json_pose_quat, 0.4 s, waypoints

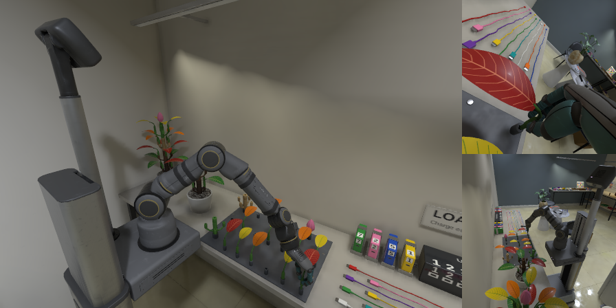R 289 -464 68, 0 0 -100, -29 -96 0, 4, tips 12 31 105, 20 48 106, 5 49 105. Base. Camera -283 -624 715, 74 59 -34, 62 -78 -2
{"arm": {"position": [0.289, -0.464, 0.068], "rotation": [0.001, -0.989, 0.145, 0.000], "gripper": 0.004, "thumb": [0.012, 0.031, 0.105], "index": [0.020, 0.048, 0.106], "middle": [0.005, 0.049, 0.105]}, "base": [0.000, 0.000, 0.000]}

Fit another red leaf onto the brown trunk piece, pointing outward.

{"arm": {"position": [0.294, -0.447, 0.176], "rotation": [0.001, -0.990, 0.141, 0.000], "gripper": 0.000, "thumb": [0.013, 0.038, 0.103], "index": [0.019, 0.043, 0.104], "middle": [0.005, 0.047, 0.104]}}
